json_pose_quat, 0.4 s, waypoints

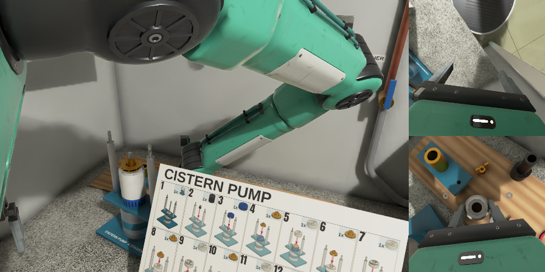R 550 -418 816, 58 5 -82, 10 -100 0, 56. L 347 3 942, 0 0 -100, 0 100 0, 110. Base. Camera -203 -198 1402, 83 -32 -46, -36 -93 0
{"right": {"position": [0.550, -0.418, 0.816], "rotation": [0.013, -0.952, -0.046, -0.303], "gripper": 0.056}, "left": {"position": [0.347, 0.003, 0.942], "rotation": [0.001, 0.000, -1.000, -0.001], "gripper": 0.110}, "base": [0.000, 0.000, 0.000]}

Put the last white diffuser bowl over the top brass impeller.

{"right": {"position": [0.550, -0.419, 0.823], "rotation": [0.014, -0.952, -0.046, -0.302], "gripper": 0.046}}
